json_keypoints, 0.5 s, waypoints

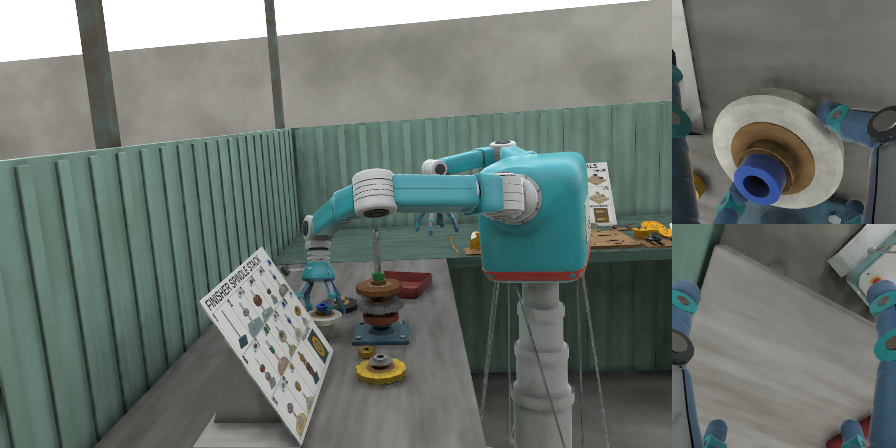R 394 -351 915, 1 0 -100, 1 100 0, 126, tips 0 -73 123, 73 0 123, 0 72 123, -72 0 123. L 497 394 845, -8 30 -95, 89 -40 -21, 60, tips 0 37 123, 85 0 117, 0 -37 122, -76 0 122. Base. Camera -199 1695 1324, 43 -89 -17, -90 -42 -7
{"right": {"points": [393.0, -351.7, 1034.5, 393.3, -424.5, 914.4, 394.5, -278.4, 914.7], "thumb": [0.0, -73.1, 123.1], "index": [72.7, 0.0, 123.2], "middle": [0.0, 72.4, 123.3], "ring": [-72.4, 0.0, 123.4]}, "left": {"points": [506.7, 357.1, 958.6, 532.7, 377.4, 836.5, 461.1, 409.7, 852.9], "thumb": [0.0, 36.8, 122.6], "index": [85.4, 0.0, 117.3], "middle": [0.0, -36.8, 122.4], "ring": [-76.2, 0.0, 121.7]}, "base": [0.0, 0.0, 0.000]}

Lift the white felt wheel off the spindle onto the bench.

{"right": {"points": [392.9, -351.7, 1034.5, 393.2, -424.5, 914.4, 394.4, -278.4, 914.7], "thumb": [0.0, -73.0, 123.1], "index": [72.2, 0.0, 123.3], "middle": [0.0, 72.3, 123.4], "ring": [-72.3, 0.0, 123.4]}, "left": {"points": [509.6, 364.4, 916.2, 526.3, 381.7, 794.1, 467.7, 408.0, 807.5], "thumb": [0.0, 6.1, 109.6], "index": [86.0, 0.0, 117.1], "middle": [0.0, 4.4, 101.9], "ring": [-76.1, 0.0, 121.7]}, "base": [0.0, 0.0, 0.001]}
